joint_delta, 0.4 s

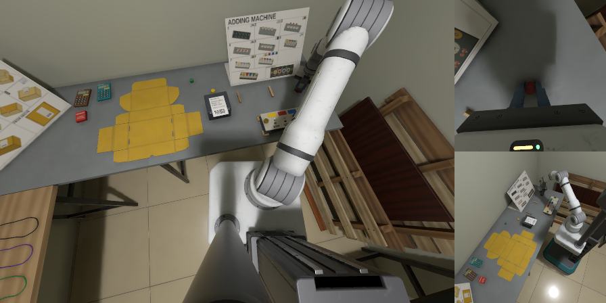R joints 26 52 83 0 45 3, 621 -271 14, -1 1 -100, -48 -88 -1, 22. Torso joints 491. Base. Camera -20 149 696, 36 -1 -93, -1 -100 0

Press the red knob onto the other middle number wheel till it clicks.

R500489504500507500478
